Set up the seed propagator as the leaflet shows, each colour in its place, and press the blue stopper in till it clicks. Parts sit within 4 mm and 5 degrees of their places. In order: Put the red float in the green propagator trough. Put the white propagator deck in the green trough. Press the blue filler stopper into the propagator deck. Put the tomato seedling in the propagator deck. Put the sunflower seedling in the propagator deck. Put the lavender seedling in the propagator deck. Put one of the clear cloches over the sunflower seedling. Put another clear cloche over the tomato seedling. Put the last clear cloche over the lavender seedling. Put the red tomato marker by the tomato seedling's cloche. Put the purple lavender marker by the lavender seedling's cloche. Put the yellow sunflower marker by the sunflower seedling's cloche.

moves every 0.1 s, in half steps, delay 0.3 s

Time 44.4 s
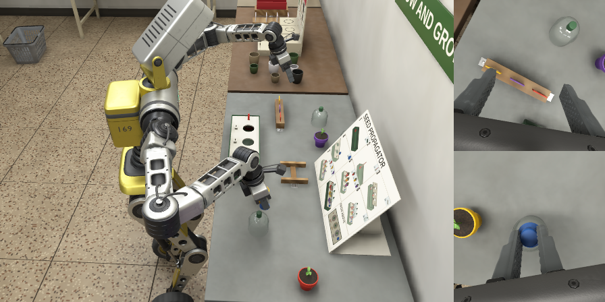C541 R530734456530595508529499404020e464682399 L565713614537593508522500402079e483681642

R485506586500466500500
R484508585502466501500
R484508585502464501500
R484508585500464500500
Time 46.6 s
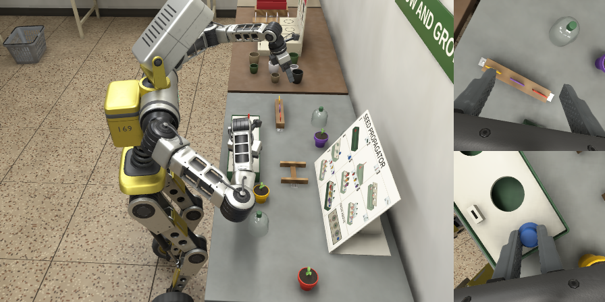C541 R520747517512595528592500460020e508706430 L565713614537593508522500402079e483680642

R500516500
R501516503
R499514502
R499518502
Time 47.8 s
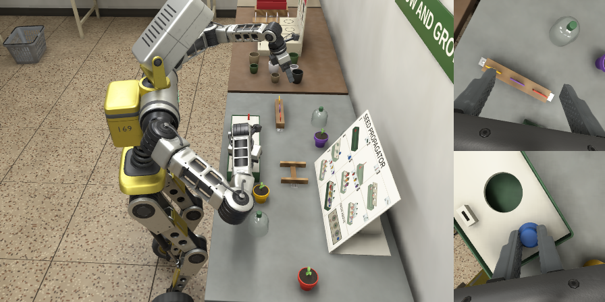C541 R520752517512595529592500460019e507708430 L565714614537593508522500402079e483681642

hold
R498500499500500500516
hold
R500500500
hold
R501496498
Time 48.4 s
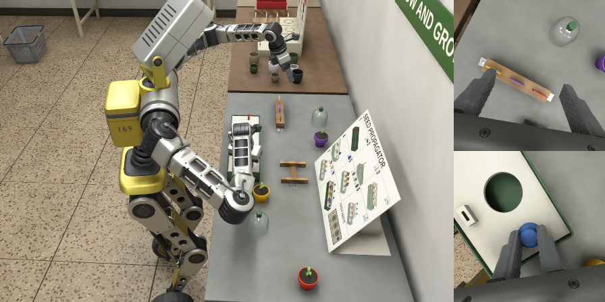C541 R520752517512595528592500460028e507708430 L565713614537593508522500402079e483680642

R499486494
R501472481
R503460463
R508458445500508500504
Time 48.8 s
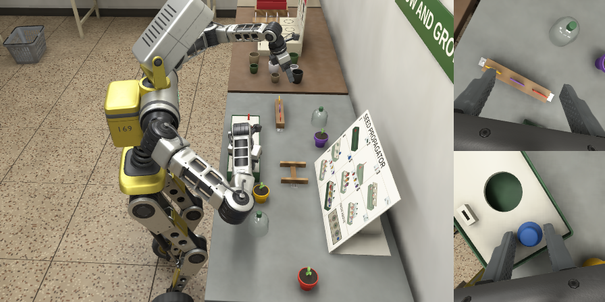C541 R520752517512595528592500460035e507708430 L565713614537593508522500402079e483680642

R516466433500520500500
R521474425501530498506
R524482422501534498500
R526488419501536498505
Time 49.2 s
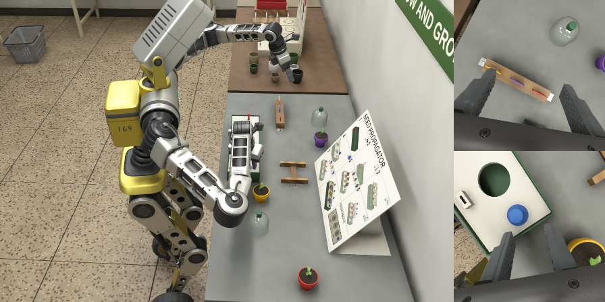C541 R521743508513595528590500456039e504703423 L565713614537593508522500402079e483680642

R527490417499538497500
R529494414499538497504
R530496412501536498500
R531498410502536497504
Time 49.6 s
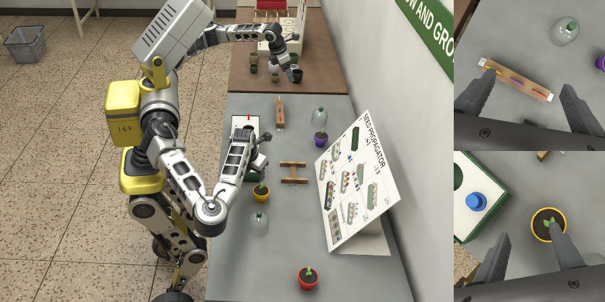C541 R527739488523595523573499432048e487694408 L565713614537593508522500402079e483680642

R531500410501538496500
R531502407499538497504
R531502407499536497500
R531502407501536498504
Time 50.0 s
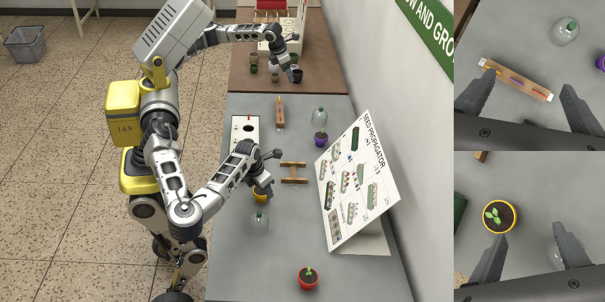C541 R533739468531594516551499414056e473687401 L565713614537593508522500402079e483680642

R531502407502538497500
R531502407501538496505
R531502407499536497500
R531502407499536497504
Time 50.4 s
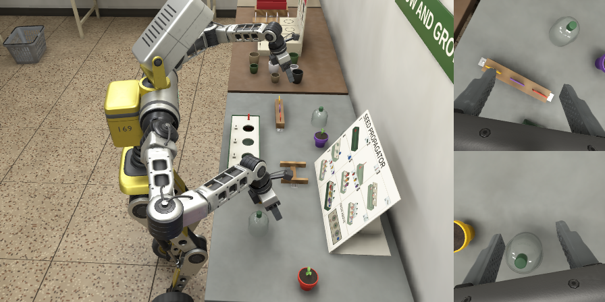C541 R539739450535593509528499404064e465683399 L565713614537593508522500402079e483680642

R529502406499536497500
R529502406499536497504
R530502409502538497500
R529504418502534497500
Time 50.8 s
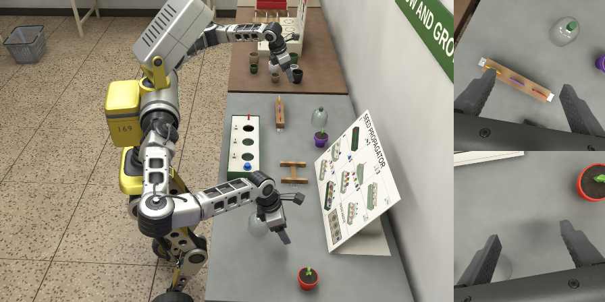C541 R546740427538592498497499400073e460679399 L565713614537593508522500402079e483680642

R525510435499528497500
R518514455498520499500
R513516473
R509512487498502499503
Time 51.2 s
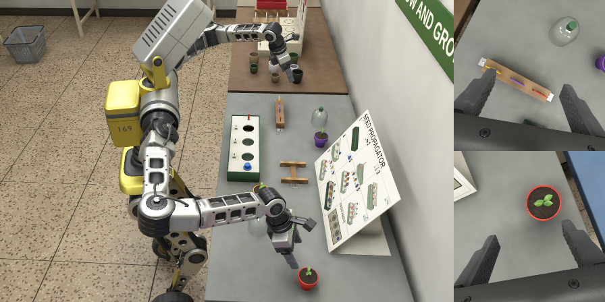C541 R552741409539592489472500404077e461680399 L565713614537593508522500402079e483680642

R505506496
hold
hold
hold
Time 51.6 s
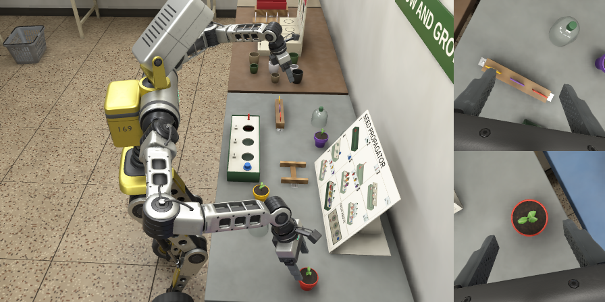C541 R554743405538591487468500405080e463681399 L565713614537593508522500402079e483680642

hold
R503508499
R507518497
R515532496
R519542496
R518542495
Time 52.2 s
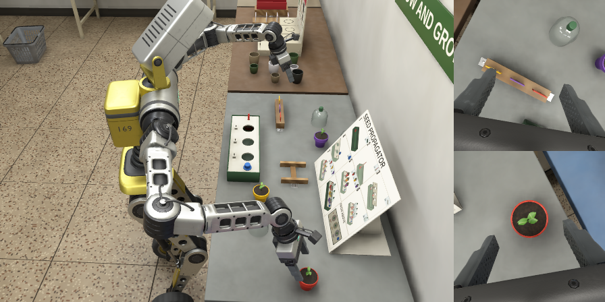C541 R554745405539591487468500405080e463681399 L565713614537593508522500402079e483680642

R513534495
R509524497
R508518498
R504510498
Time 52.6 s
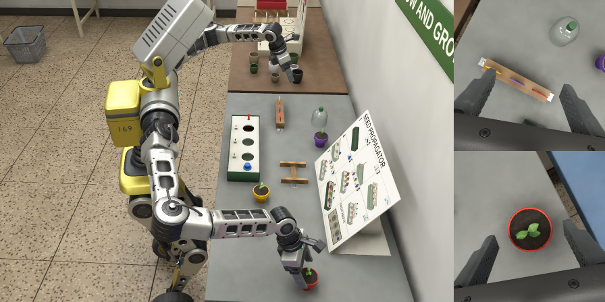C541 R558754403538591487468500405080e468686400 L565713614537593508522500402079e483680642

hold
hold
R500500500500500500473
hold
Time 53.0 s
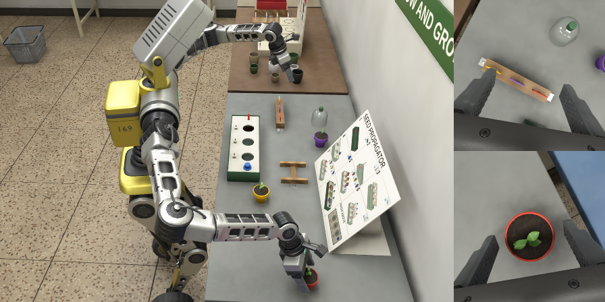C541 R559756403538591487468500405080e469687400 L565713614537593508522500402079e483680642

hold
hold
R499498502
R499490504
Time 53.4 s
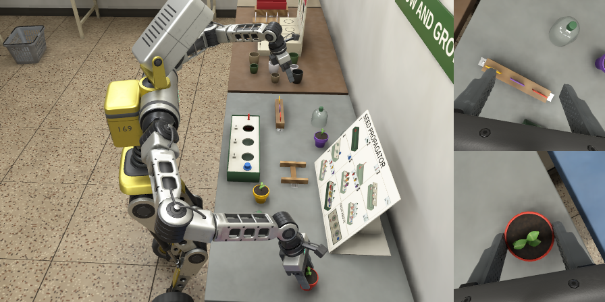C541 R559756403539591487468500405057e469687400 L565713614537593508522500402079e483680642

R501480510500498500500
R502472530500494500500
R500468553500490500500
R500472579502486501500
R499480598502482501500
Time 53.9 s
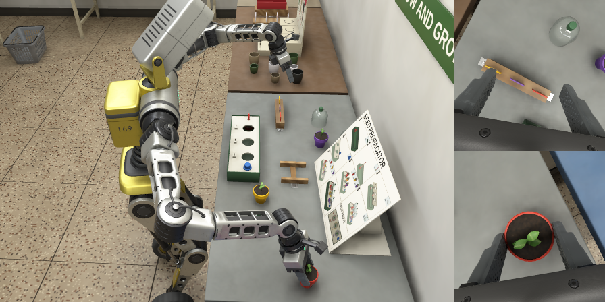C541 R559753406539591488470500405057e469686400 L565713614537593508522500402079e483680642

R498486607500480500500e525506505
R498488607500480500500
R498488607500480500500
R498492607500480500500
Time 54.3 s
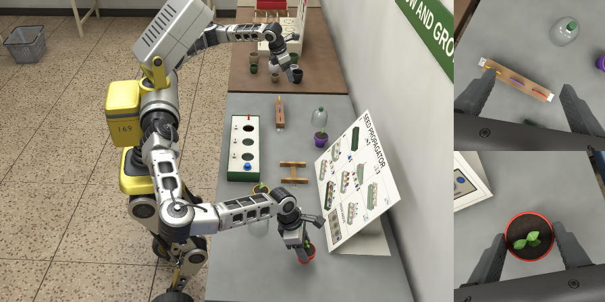C541 R559748423539592492480500402057e471687401 L565713614537593508522500402079e483680642

R498490607501480498500
R498490607502482501500
R498488607502482501500
R497488609500480500500
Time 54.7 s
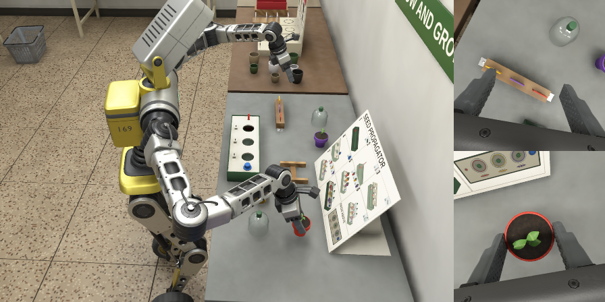C541 R559746447541591498496500400057e479690404 L565713614537593508522500402079e483680642

R492490608500480500500
R491490607501480498500e556514545
R486490606501480498500
R482490606500480500500
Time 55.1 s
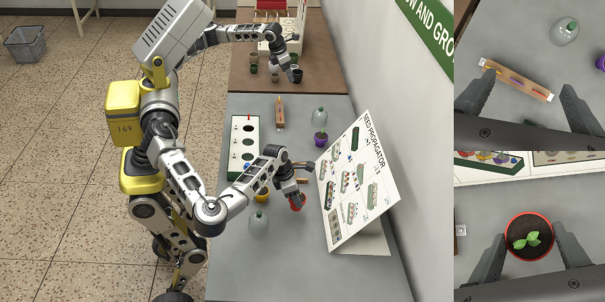C541 R559743471540592504510500401057e491696411 L565713614537593508522500402079e483680642

R477490605502480501500
R474490603502480501500
R470488603500480500500
R465488602500480500500
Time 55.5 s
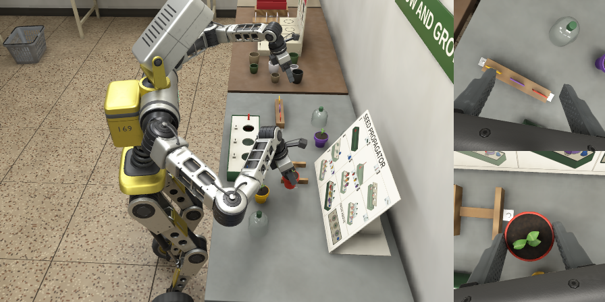C541 R555741497539591511527500404057e506700425 L565713614537593508522500402079e483680642

R462490600500482500500e541502576
R459490597500482500500e537498578
R457490599500480500500e532498577
R457488599502480501500
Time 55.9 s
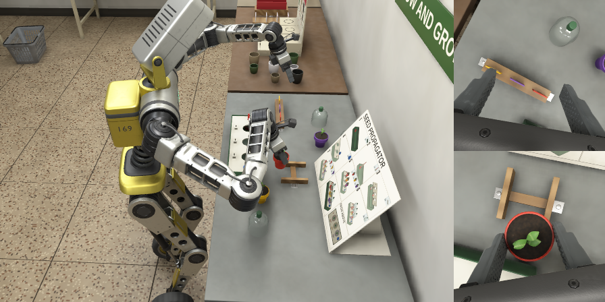C541 R549739517537591516539500408057e514702436 L565713614537593508522500402079e483680642

R456488598502480501500
R457490596501480498500
R457490596501480498500
R456490598500480500500
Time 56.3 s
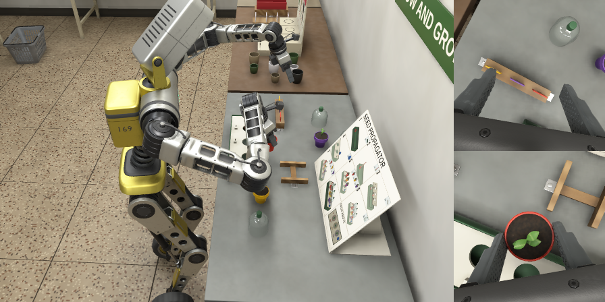C541 R540736539534592521552500415057e521701454 L565714614537593508522500402079e483681642

R456494598500480500500
R458500595502480501500
R464512579502484501500
R470520562501488498500
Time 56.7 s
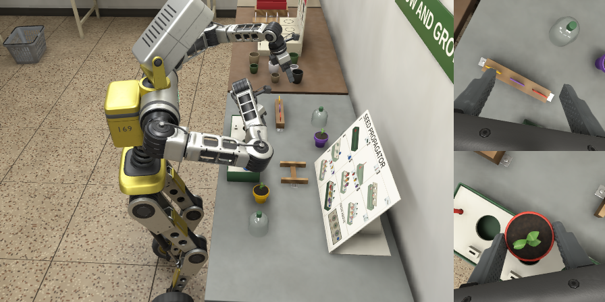C541 R530734561531591526565500424057e524700474 L565713614537593508522500402079e483681642

R483524537
R494522516502498501500
hold
R500504500500500500500
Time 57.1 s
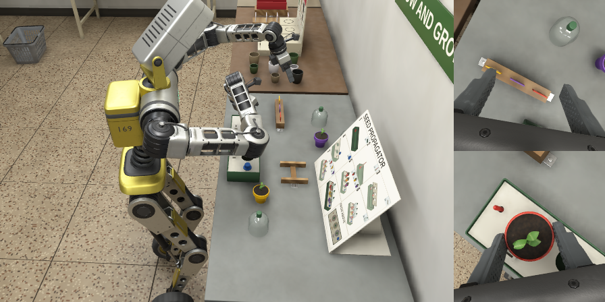C541 R523737577528591529573500431057e522700490 L565713614537593508522500402079e483681642

hold
hold
R501508498
R501518498
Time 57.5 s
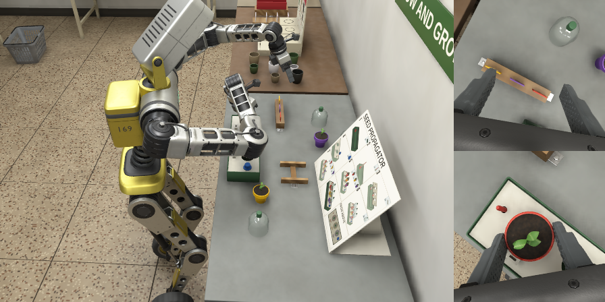C541 R523740578528591530573500431057e521702491 L565713614537593508522500402079e483681642

R500532500
R498542499
R498538499
R500530500
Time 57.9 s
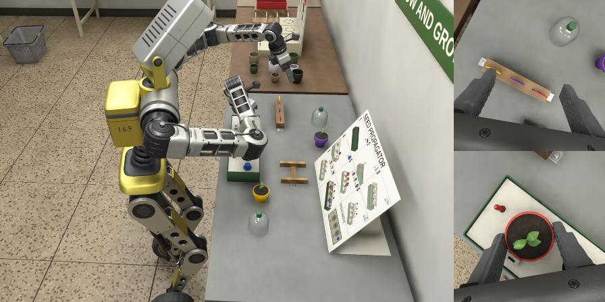C541 R523743578528591530573500431057e521703491 L565713614537593508522500402079e483681642

R500522500
R500516500
R500510500
hold
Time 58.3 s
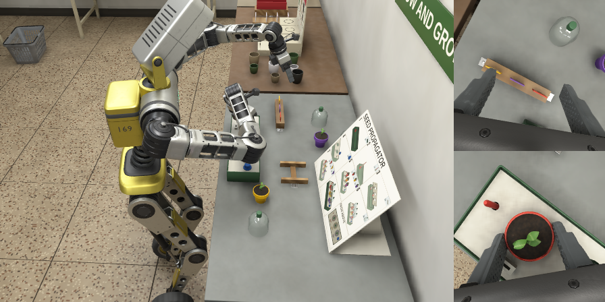C541 R523751577528591530573500431057e520707490 L565713614537593508522500402079e483681642

hold
hold
R500500500500500500512
hold
hold
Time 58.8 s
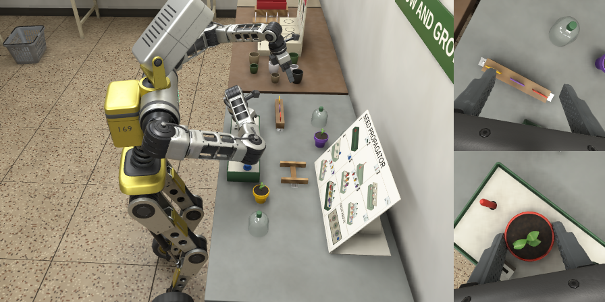C541 R523752578528591530573500431057e520708490 L565713614537593508522500402079e483681642

hold
R499494497
R496484495
R490470486
R485452476
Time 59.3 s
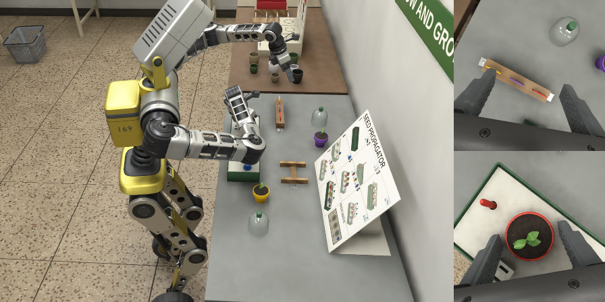C541 R523752578528591530573500431069e520708490 L565713614537593508522500402079e483681642

R485436458
R482430440
R488438422497504501503
R494456405495512504500
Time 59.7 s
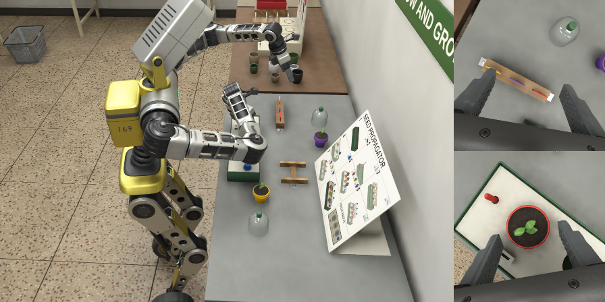C541 R521746574528591530573500431069e521705488 L565713614537593508522500402079e483681642

R503476396497514505500
R509494390497514505500
R511506390496514507500
R514512389494514506500
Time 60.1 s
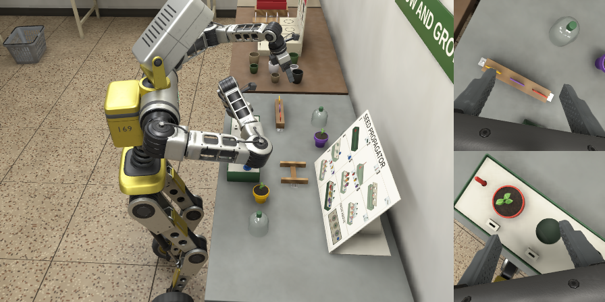C541 R518733558528592528570500429072e524700476 L565713614537593508522500402079e483681642

R516516390495514504504
R515516392497514505500
R515516392497514505500
R515516392495514504500
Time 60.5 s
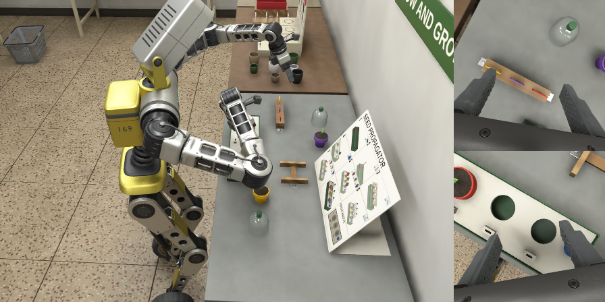C541 R520733534528593523562501422072e521701454 L565713614537593508522500402079e483681642

R515514392497512505503
R516514393497512505500
R514516404495512504500
R512516421495510504500
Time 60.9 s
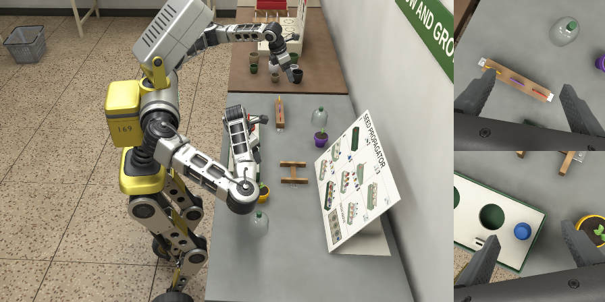C541 R523736510527595518554501416076e510701430 L565713614537593508522500402079e483681642

R511518447498508503500
R510522475
R504520493
hold
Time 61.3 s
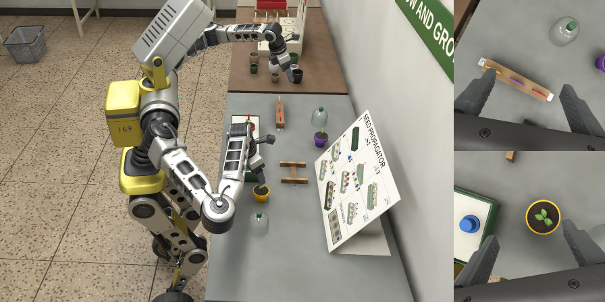C541 R526740488525596513546500411079e492696412 L565713614537593508522500402079e483681642

hold
hold
hold
R503508502
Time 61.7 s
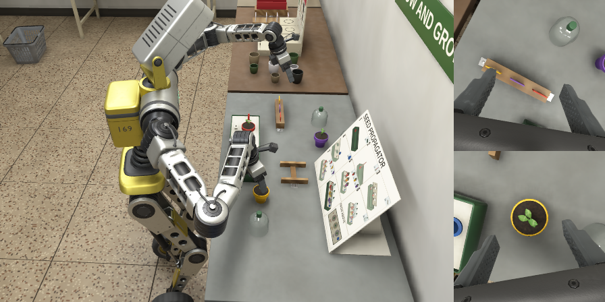C541 R527743486524596513545500411079e491697411 L565714614537593508522500402079e483681642

R506518502
R509534504
R513544506
R513544506
R511536505
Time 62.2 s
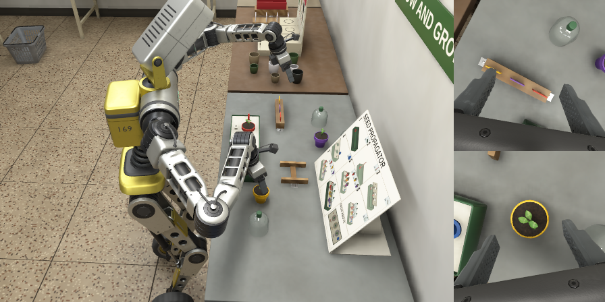C541 R528745486524596513545500411079e491698411 L565713614537593508522500402079e483681642

R507526504
R503518502
R502510501
hold
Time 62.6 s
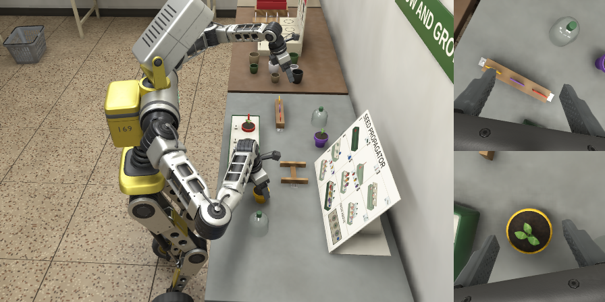C541 R530754488524596512545500411079e492702413 L565713614537593508522500402079e483681642

hold
R500500500500500500475
hold
hold
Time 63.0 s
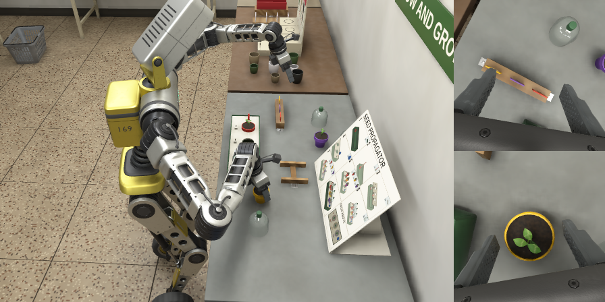C541 R531756488524596512545500411079e492703413 L565713614537593508522500402079e483681642

hold
R500498500
R500490500
R501478503
R499460504e511482502
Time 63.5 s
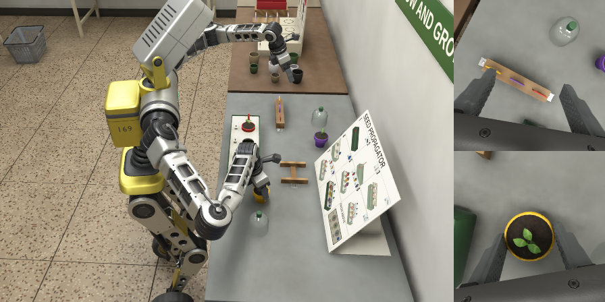C541 R531756488524596512545500411057e492703413 L565713614537593508522500402079e483681642

R498444511 Le496494502
R497432527
R495428547
R491438567500496500500
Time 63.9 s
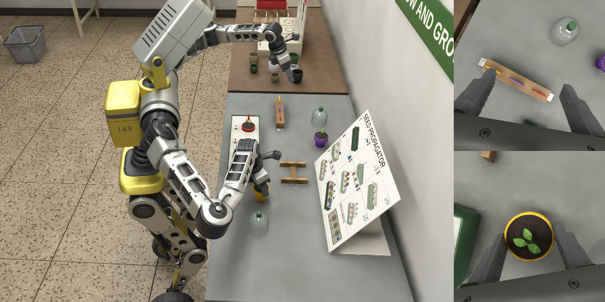C541 R531750489525596513545500411057e494699414 L565714614537593508522500402079e483680642

R489452582500492500500
R486472592500490500500
R485486598500490500500
R486498599500492500500
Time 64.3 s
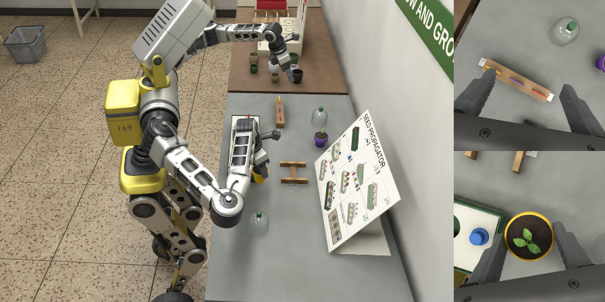C541 R529737498524596513546500411057e503698421 L565714614537593508522500402079e483680642

R486504599500492500500
R485508598500492500500
R485510598500492500500
R486510596501492498500
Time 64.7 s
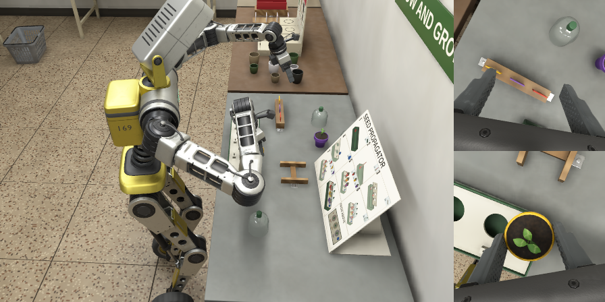C541 R527733519523596514552500414057e517700442 L565713614537593508522500402079e483680642

R486510592501492498500
R488514579
R490518561502496501500
R494518537
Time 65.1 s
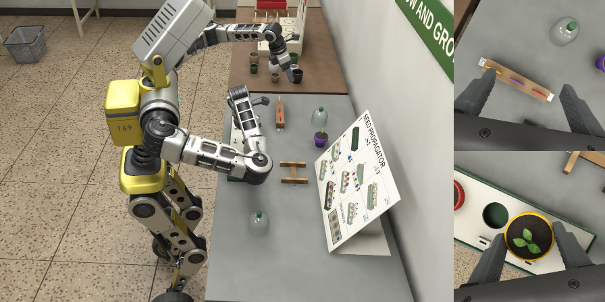C541 R524735541523596515557499418057e523701464 L565713614537593508522500402079e483680642

R497518515
R499510504
hold
hold
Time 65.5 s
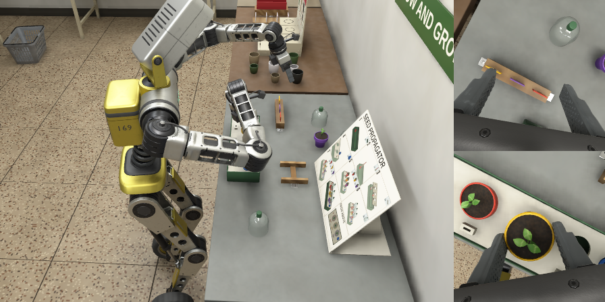C541 R522739554522596516559500420057e523702476 L565713614537593508522500402079e483680642

hold
R500508500
R500520500
R501534498
R501542498
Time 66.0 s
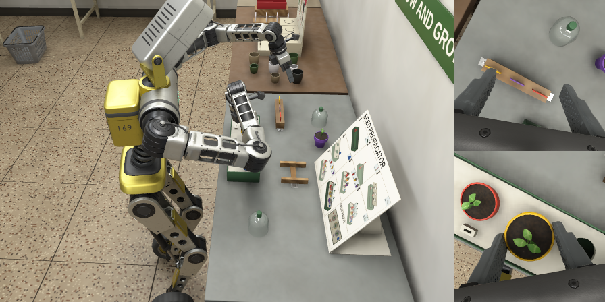C541 R522740555522596516559500420057e523703477 L565713614537593508522500402079e483680642

R500538500
R500530500
R500522500
R500516500
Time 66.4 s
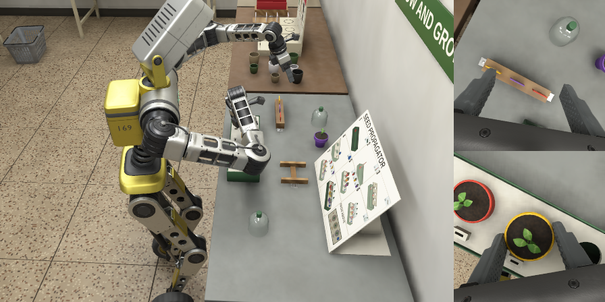C541 R522748555522596516559500420057e522707476 L565713614537593508522500402079e483680642

R500510500
hold
hold
hold
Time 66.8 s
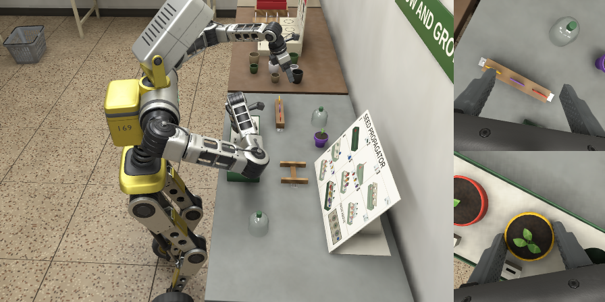C541 R522752555522596516559500420057e521709475 L565713614537593508522500402079e483680642

R500498500500500500512
hold
hold
hold
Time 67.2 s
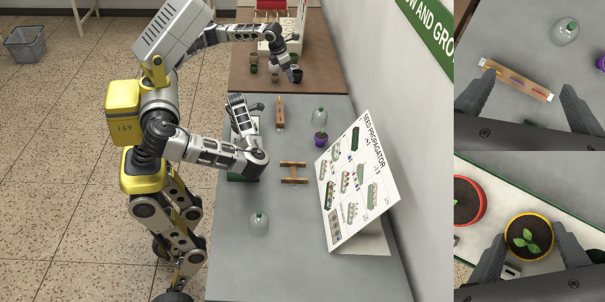C541 R522753555522596516559500420069e521709475 L565713614537593508522500402079e483680642

R498494499 L502502497
R497486498 L505506489500502500500
R493470493 L512514475501506498500
R489452488 L522522460499510497500
R486432481 L530530445499512497500
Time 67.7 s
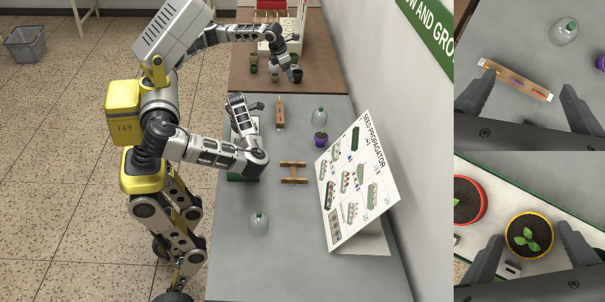C541 R522752555522596516559500420069e521709475 L565714613537593508522500402079e483680642

R486418474e516454491 L537538431499514497500
R488412461e520426475 L539544420499518497500e542514459
R490414447e517406453 L541544417501518496500
R496422435501506498496e507418440 L541540417501518496500
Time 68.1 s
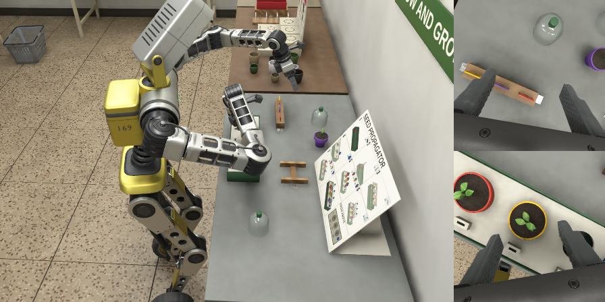C541 R519739552522596517560500420069e523704474 L571719603539592505514500401079e488682638

R505438421499518497500e497430428 L541544417501518496500
R514458411499526497493e487448419 L542546420501518496500
R520476402501530496500e479478409 L542544420501518496500
R525496399502528497496e469506402 L538544429499516497500
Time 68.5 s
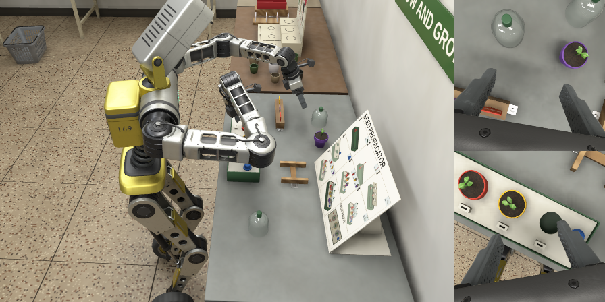C541 R517722539524596516557500418065e526687465 L579729585541591500500500400079e497685628

R531508400501526498500e462512399 L533538443499512497500
R533518401499524497497e453512401 L525532463499508497500
R533518401501524496500 L515524481
R533518401501524496496 L509514494
